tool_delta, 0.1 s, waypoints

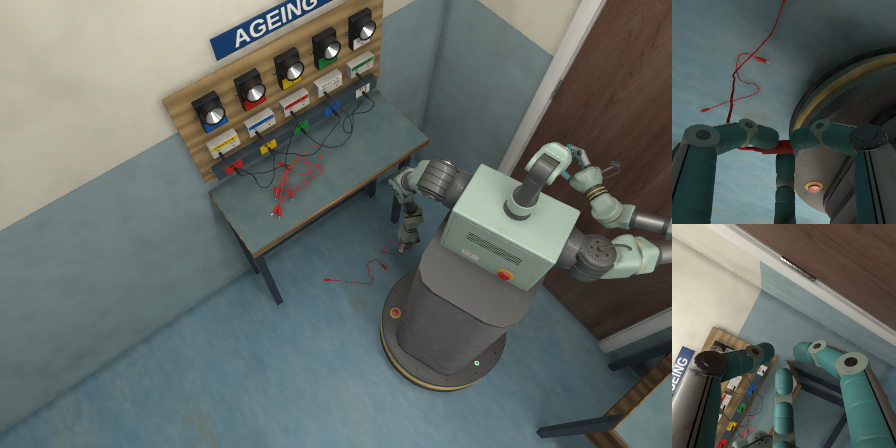R 705 1263 887, -32 0 95, 0 100 0, 22, tips 0 -19 146, 16 9 146, -16 9 146. L 243 1939 866, -7 99 -10, 99 8 8, 13, tips 0 15 131, 13 -7 132, -13 -6 131. Base. Camera 2298, -3 89 45, 100 3 0

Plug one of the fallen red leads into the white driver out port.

R500500499500500500499t500500500i500500500m500500500 L500500498500500500487t500499500i498500499m504503497 B500500499
